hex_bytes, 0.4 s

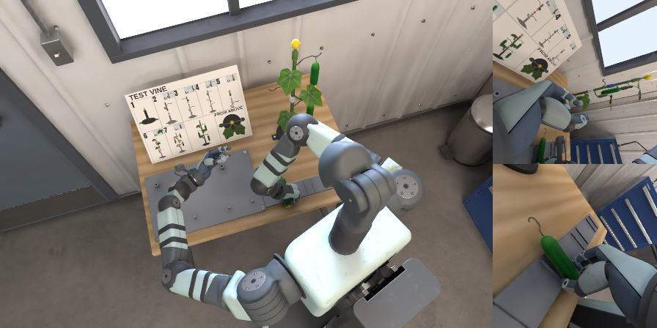R 53 1347 550, -13 99 -3, 95 13 27, 21, tips 14 22 104, 17 56 105, 3 55 105, -10 53 102. L -141 1115 620, 92 -34 17, 1 -43 -90, 11, tips 12 -23 104, 13 -57 106, 6 -36 62, -8 -34 55. Base. Camera 2091, -6 89 46, 100 7 0

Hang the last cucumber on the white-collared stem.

800800800800800800EAA80080080080080080080080080080080080080080080080080080012C80A99D7F582767D7F57DF59FA2C7D75F7A61800800800
